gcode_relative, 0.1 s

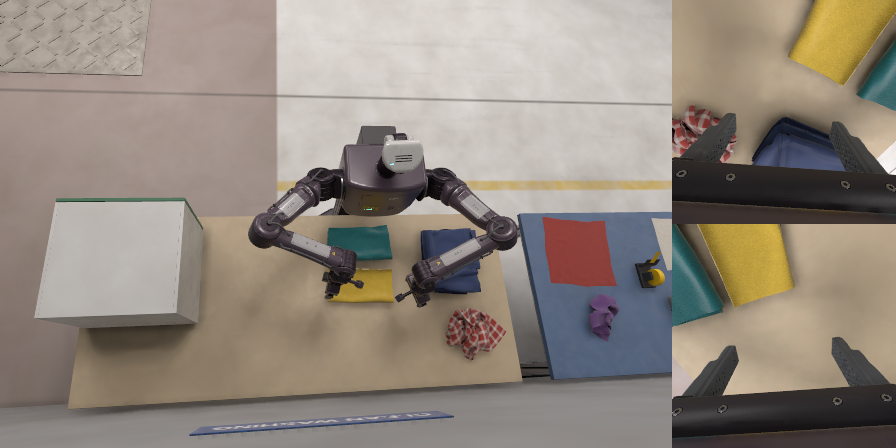R 391 -182 1086, -2 -8 -100, 97 -26 0, 99. L 436 150 1085, -4 12 -99, -95 -32 0, 99. Base. Camera 697 -346 2686, -32 12 -94, 5 99 10

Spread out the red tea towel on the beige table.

T1 G91 G1 X0.0 Y0.1 Z0.0 A-0.3 B-0.1 C-0.3 S98.8
T2 G91 G1 X0.4 Y0.2 Z0.9
